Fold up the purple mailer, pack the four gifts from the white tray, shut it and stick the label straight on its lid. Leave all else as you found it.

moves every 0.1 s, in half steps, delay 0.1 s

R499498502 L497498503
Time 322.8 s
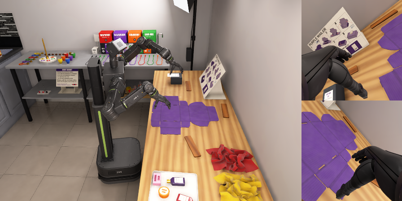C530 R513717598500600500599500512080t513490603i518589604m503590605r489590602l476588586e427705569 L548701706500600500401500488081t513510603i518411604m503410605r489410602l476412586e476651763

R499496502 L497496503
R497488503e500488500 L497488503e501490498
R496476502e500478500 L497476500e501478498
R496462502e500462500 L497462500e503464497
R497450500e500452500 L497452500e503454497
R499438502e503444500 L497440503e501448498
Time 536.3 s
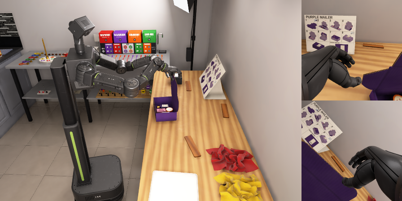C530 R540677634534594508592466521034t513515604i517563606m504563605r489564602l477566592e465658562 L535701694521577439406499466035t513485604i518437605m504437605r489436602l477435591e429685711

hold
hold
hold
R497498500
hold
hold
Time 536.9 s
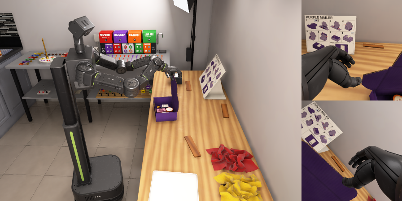C530 R540677634534594508592465521034t513515604i517563606m504563605r489564602l477566592e465659562 L535701694521577439406499466035t513485604i518437605m504437605r489436602l477435591e429685711

hold
R497518500
R496538502
R494556501e496522502
R494558501
R496542499
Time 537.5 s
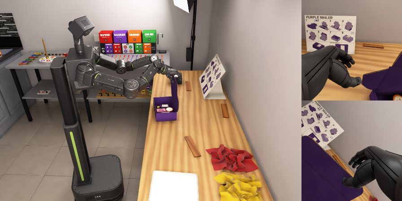C530 R540684635534594507592466521034t513515604i517563606m504563605r489564602l477566592e464661562 L535701694521577439406499466035t513485604i518437605m504437605r489436602l477435591e429685711

hold
hold
Rt500502500i500496500m500497500r500497500l500496500
Rt500505500i500494500m500495500r500495500l500494500
Ri500494500m500495500r500495500
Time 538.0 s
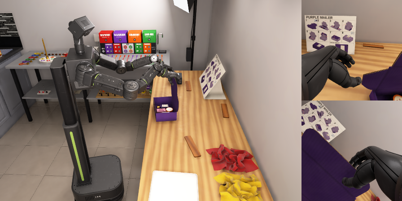C530 R540688635534594508591465521032t513516604i517561606m504562605r489562602l476564592e463663562 L535701694521577439406499466035t513485604i518437605m504437605r489436602l477435591e429685711

Rt500504500i500494500m500495500r500495500l500494500
Rt500503500i500494500m500494500r500495500l500495500
Rt500503500i500494500m500494500r500495500l501495500
Rt500504501i500494500m500494500r500495500l501495500
Rt500504501i500494500m500494500r500495500l500495500
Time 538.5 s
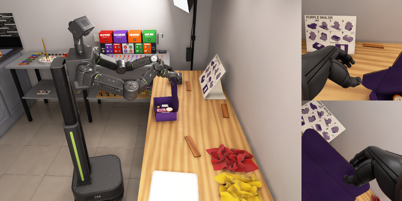C530 R540688635534594508591465521018t513522604i517552606m504553606r489555602l477555592e463663562 L535701694521577439406499466035t513485604i518437605m504437605r489436602l477435591e429685711

Rt500504500i500494500m500494500r500495500l500495500
Rt500507500i500493500m500494500r500494500l500495500
Rt500507499i500494499m500494499r500494500l500495500
Rm500495499r500494500l500495500
R496498499501500498500t500502499m500499499r500494500l500494500
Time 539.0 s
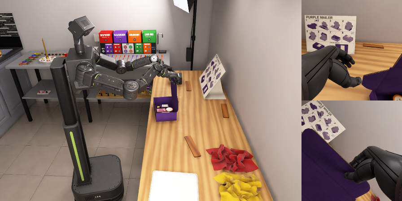C530 R540688635534594508592466521003t513529605i517544606m504544605r489546603l477548592e463663562 L535701694521577439406499466035t513485604i518437605m504437605r489436602l477435591e429685711

R488502498503500487500t500510497i500494498m500499499r500492500l500493500
R480506496505500471500t501518493i499490496m500497498
R471510497509500461500t502523491i499487495m500495498
R467514496510500456500i499487494m500496498r501495498l501498499
R465518495511500455500i499486494l502498499
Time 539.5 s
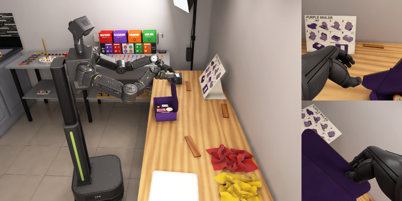C530 R537688635548587510585451519000t513531604i519543606m503542604r489540603l476541592e461667558 L534701694521577439406499466035t513485604i518437605m504437605r489436602l477435591e429685711

R467522496511500455500t502521491e469556478
R468528498509500454500i496487494l501499500e465558482
R470536496509500454500e463560488
R471544495512500453500e461564494
R473552496512500453500
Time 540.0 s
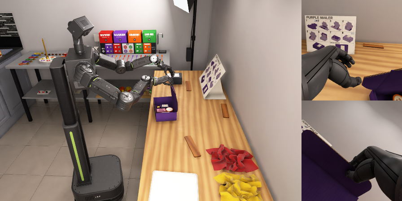C530 R531690634571569515567428516000t513532604i519543606m503542604r489540603l477542592e455677553 L534701694521577439406500466035t513485604i518437605m504437605r489436602l477435591e429685711

R478562498511500455500
R483570499510500456500
R492574501509500461500i496488495l499499500
R499572502508500465500 L498498499
R502556501
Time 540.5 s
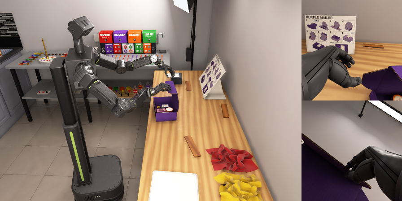C530 R528700633590539520538408509000t514531604i522542606m503544604r488542604l477540592e447690555 L534701694521577439406499466035t513485604i518437605m504437605r489436602l477435591e430685710

hold
R503526503502498501500
hold
hold
hold
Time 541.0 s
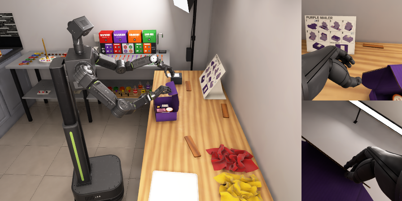C530 R528704633594529520528404507002t513530604i524543606m503546605r488545605l477540592e446693559 L534701693521577439406500466035t513485604i518437605m504437605r489436602l477435591e430685710

R502516501r503491496l501499499
R499510502500498513500t501511497i496493498m500496499r501495498l500499500
R494504501499498517500t500499500i501500500m500499500r499500500l500501500
R492496501498498522500i500501500m500501500r500501500
R489488501496498520500t500499499i501501500m500502499r500502500l500503500
R480478499497498523500t500500499i500501500m500502499r501502500l500503500e505482475
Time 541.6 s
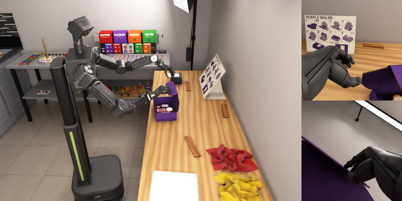C530 R528704633592534520533406508007t513527605i525545606m503548606r487546605l477540592e446693557 L535701694521577439406499466035t513485604i518437605m504437605r489436602l477435591e430685710

R470468499496500527500t500498500i500502500m500503500r501503499l499504500
R458462497494500533500t500492500i497512498m500508500r501511498l499517501
R453456495491500539500t500487500i494520498m500513500r501514498l500517500
R453458488493498543500i491521495m501512500r501516499l500516500
R458460476498496544500t499494500i494512498r501508499l499511499
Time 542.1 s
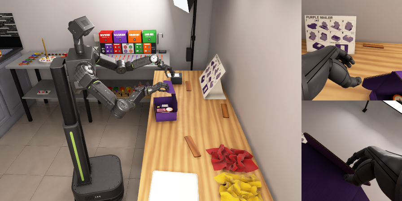C530 R522698633583553519552415511022t513521605i523556606m503555605r489556604l476554593e446689551 L535701694521577439406499466035t513485604i518437605m504437605r489436602l477435591e429685711

R470470458503494544500t499499500i498501500l500507500
R487476440509494543500i501496502e496446435
R498484426514494543500t500501500i501495502e490440427
R506486420519494544500
R507490418520494542500
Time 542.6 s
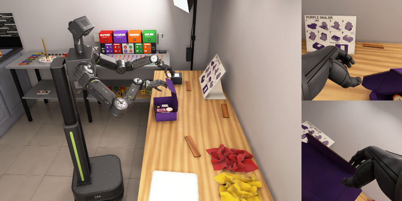C530 R516693624562575523575435512036t512515604i518565605m504563605r490564603l476565592e446679539 L535701694521577439406499466035t513485604i518437605m504437605r489436602l477435591e429685711

R508488417520494542500
R511490419520494542500
R517492421523496542500
R528498427524500540500
R539504433525504539500
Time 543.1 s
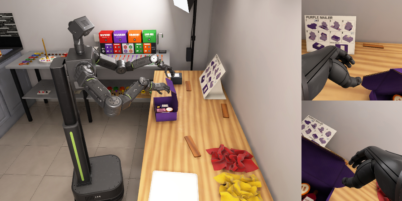C530 R518692608535586537591459508035t512516604i518563606m504563605r490564603l477565592e441667525 L535701693521577439406499466035t513485604i518437605m504437605r489436602l477435591e429685711

R552514445528508535500
R565522455529514534500
R577530465529518531500e533504532
R585534474529522528500e542508544
R584536478528522525500
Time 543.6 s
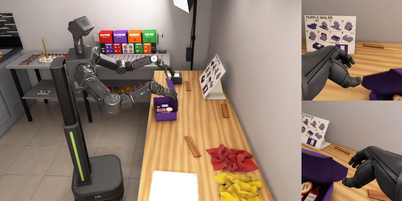C530 R529695596516584552599484496035t513516604i518563606m504563605r490564603l477565592e442663524 L535701693521577439406499466035t513485604i518437605m504437605r489436602l477435591e429685711

R578534483525522523500
R552524490516516515500
hold
hold
hold
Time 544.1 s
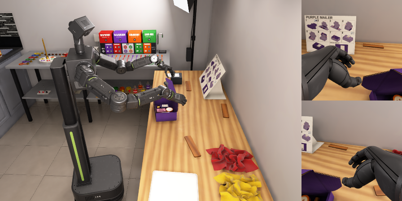C530 R543701593511577563598500483035t513516604i518563606m504563605r490564603l477565592e449665533 L535701693521577439406499466035t513485604i518437605m504437605r489436602l477435591e429685711

hold
hold
hold
hold
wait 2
R493508515501500498500 L496510486
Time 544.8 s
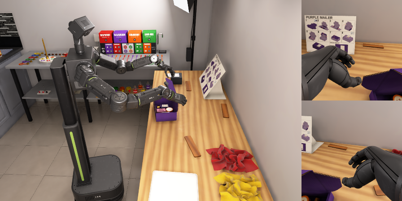C530 R543701593511577563598500482035t513516604i518563606m504563605r490564603l477565592e449665533 L535701693521577439406499466035t513485604i518437605m504437605r489436602l477435591e429685711

R489520530 L495522471
R487532541 L496532458500502497500
R486534546500500497500 L497534456
R486534546 L497534456
R486532543 L494534459500500497500
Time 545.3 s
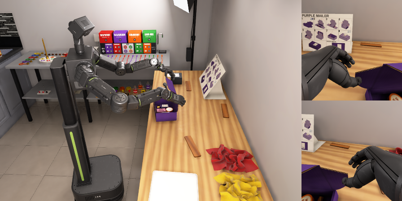C530 R542707600512576563598499482035t513516604i518563606m504563605r490564603l477565592e449668535 L535706687522576439406500467035t513485604i518437605m504437605r489436602l477435591e429688708

R490520531 L494522472
R493510518
L497502495
Rt500503500i500497500m500497500r500496500l500499500 Lt500497500i500502500m500503500r500503500l500504500
Rt500505500i500494500m500495500r500494500l500496500 Lt500495500i500505500m500505500r500505500l500506500
